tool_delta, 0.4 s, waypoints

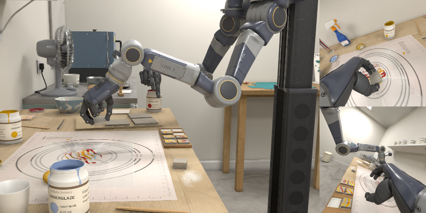R -11 178 1378, 13 77 -62, -18 -60 -78, 49, tips 15 15 124, 24 79 125, 7 78 125, -10 41 66, -21 39 60. L -188 230 1103, 2 95 32, 96 -11 27, 33, tips 15 -22 124, 23 -71 125, 6 -71 125, -10 -41 56, -22 -42 51. Base. Camera 1206, 0 17 99, 100 0 0

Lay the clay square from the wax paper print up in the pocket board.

R489502466467508508500t500500500i500500500m500499500r500500500l500500500 L555548491487533494486t501485497i499508498m500506498r500499499l501501501 B500500500
